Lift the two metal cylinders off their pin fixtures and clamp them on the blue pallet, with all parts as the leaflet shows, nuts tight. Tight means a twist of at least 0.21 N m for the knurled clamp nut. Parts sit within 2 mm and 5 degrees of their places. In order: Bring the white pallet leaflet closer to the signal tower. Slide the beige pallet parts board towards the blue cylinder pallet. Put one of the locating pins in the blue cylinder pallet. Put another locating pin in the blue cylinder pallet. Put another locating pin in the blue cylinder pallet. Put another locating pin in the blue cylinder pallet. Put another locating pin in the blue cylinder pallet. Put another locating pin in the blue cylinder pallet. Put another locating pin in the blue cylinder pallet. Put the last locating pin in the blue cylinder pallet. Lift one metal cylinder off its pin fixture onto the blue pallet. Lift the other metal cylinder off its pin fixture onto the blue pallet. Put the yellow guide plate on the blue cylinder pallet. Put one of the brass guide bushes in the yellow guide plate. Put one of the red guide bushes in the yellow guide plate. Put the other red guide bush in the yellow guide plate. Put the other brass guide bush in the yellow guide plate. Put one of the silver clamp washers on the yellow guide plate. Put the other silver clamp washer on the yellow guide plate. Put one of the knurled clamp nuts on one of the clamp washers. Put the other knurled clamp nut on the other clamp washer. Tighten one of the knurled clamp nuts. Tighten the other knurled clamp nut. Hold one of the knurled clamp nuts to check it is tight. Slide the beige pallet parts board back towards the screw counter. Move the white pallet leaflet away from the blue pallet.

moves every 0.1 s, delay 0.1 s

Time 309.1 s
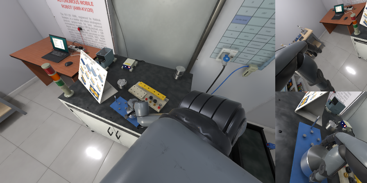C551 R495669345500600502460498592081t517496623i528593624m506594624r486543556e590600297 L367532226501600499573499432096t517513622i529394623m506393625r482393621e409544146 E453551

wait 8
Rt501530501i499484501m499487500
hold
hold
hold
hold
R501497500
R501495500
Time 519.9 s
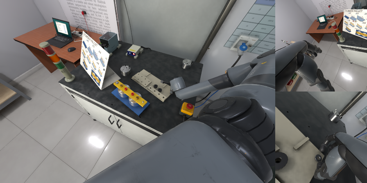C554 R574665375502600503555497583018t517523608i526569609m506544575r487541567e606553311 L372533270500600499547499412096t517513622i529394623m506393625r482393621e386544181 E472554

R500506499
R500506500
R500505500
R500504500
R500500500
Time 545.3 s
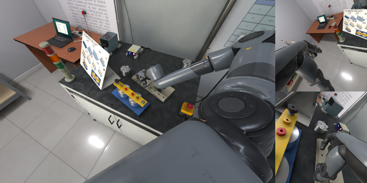C554 R515645375499600503458497591024t517519608i526574609m506544575r487540566e593548324 L372533270500600499547499412096t517513622i529394623m506393625r482393621e386544181 E472554

R552515498500499500500
R550515498500498501500
R549516499
R541516499499499500500
R531515499499499500500
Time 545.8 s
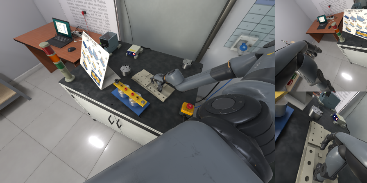C554 R539652375499600503456496590024t517519608i526574609m506544575r487540566e604545312 L372533270500600499547499412096t517513622i529394623m506393625r482393621e386544181 E472554

R519514500e502504498
R510513500
R503507500
R501503499
hold
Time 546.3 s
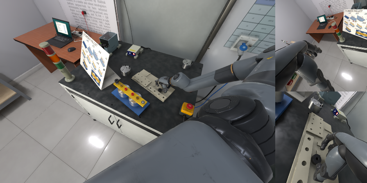C554 R549659374498600503455497589024t517519608i526574609m506544575r487540566e606547310 L372533270500600499547499412096t517513622i529394623m506393625r482393621e386544181 E472554

hold
R499502500500494500500
R499506500500488500500
R499509500500488500500
R502509500500491500500
R502507500500495500500
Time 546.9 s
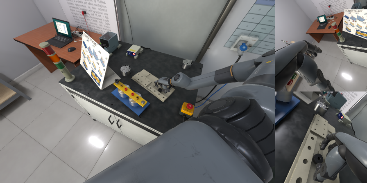C554 R548661374499600503444497583024t517519608i526574609m506544575r487540566e607552309 L372533270500600499547499412096t517513622i529394623m506393625r482393621e386544181 E472554

R502506500
R499503500
hold
hold
hold
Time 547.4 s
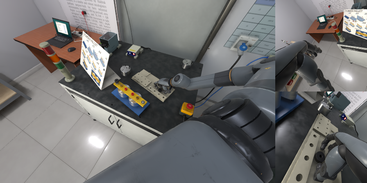C554 R549664374499600503440497580024t517519608i526574609m506544575r487540566e608556307 L372533270500600499547499412096t517513622i529394623m506393625r482393621e386544181 E472554

R500500500t500503500i500497500
Rt500505500i499495500
hold
Ri499495500
R500500500t500502500i499495500
Ri499495500
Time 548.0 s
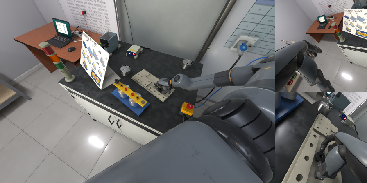C554 R549664374499600503440497580017t517523608i526569609m506544575r487540566e608556307 L372533270500600499547499412096t517513622i529394623m506393625r482393621e386544181 E472554

Rt500502500i499495500
Rt500499499i500499499
Rt501502499i500498499m500500499r500500499
Rt501505498i500496498m500500497r500500497
hold
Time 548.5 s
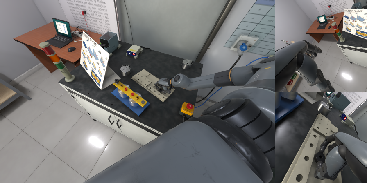C554 R549664374499600502440497580014t517523608i526565609m506544575r487540566e608556307 L372533270500600499547499412096t517513622i529394623m506393625r482393621e386544181 E472554

Rt500506499i499493498m500500497r500500497
Rm500500497r500500497
Rm500500497
Rt501506498m500500497r500500497
R500500500
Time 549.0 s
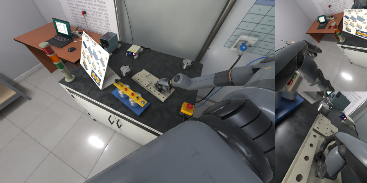C554 R549663374499600503440497580012t517525608i526565609m506544570r487540561e608556308 L372533270500600499547499412096t517513622i529394623m506393625r482393621e386544181 E472554

R500495500m500500497r500501497
R499489499
R494482495500498500500
R487478487500497500500m500500497r500501498
R478473477500495500500
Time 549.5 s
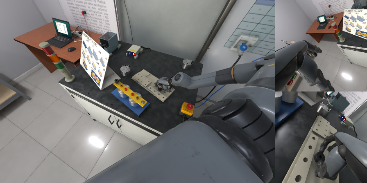C554 R548659373499600502439497580012t517526608i526565610m506544566r487541558e608552308 L372533270500600499547499412096t517513622i529394623m506393625r482393621e386544181 E472554

R472472470500494500500
R469472467500493500500
R470474466500493500500
R469474465500493500500
R469474465500494500500
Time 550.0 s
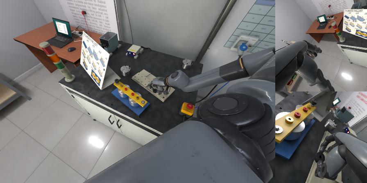C554 R534645358498600503431497573012t517526608i526565610m506544563r487542556e607537307 L372533270500600499547499412096t517513622i529394623m506393625r482393621e386544181 E472554

R469475466500493500500
R469477467500493500500
R472482471500494500500
R478488477500495501500
R486497485
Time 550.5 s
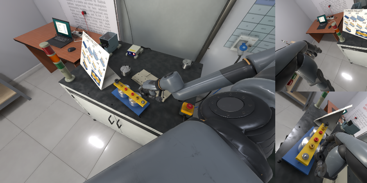C554 R517633340498600503423497564012t517526608i526565610m506544563r487542556e607534305 L372533270500600499547499412096t517513622i529394623m506393625r482393621e386544181 E472554

R492504491499498500500
R497505496499499500500
hold
R500500500
hold
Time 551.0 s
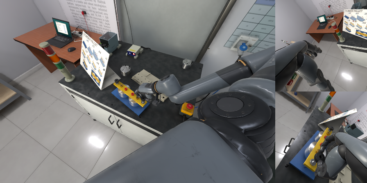C554 R513633335498600502421497562012t517526608i526565610m506544563r487542556e606536307 L372533270500600499547499412096t517513622i529394623m506393625r482393621e386544181 E472554

R500500500
R500502501
R501505501
R501506501
R501506501
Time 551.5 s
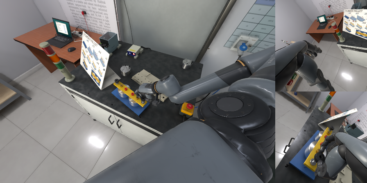C554 R513635336498600502421497562012t517526608i526565610m506544563r487542556e606536308 L372533270500600499547499412096t517513622i529394623m506393625r482393621e386544181 E472554

R501505501
R501504500t501505498i499492496m500501500r500501500
R500504500
R500505500
R500505500
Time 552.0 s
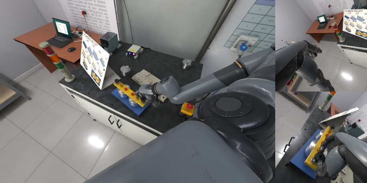C554 R513637336498600502421497562012t517526608i526565610m506545563r486543556e606538309 L372533270500600499547499412096t517513622i529394623m506393625r482393621e386544181 E472554

R500504500e497500504
R500504500
R500504500
hold
R500500500
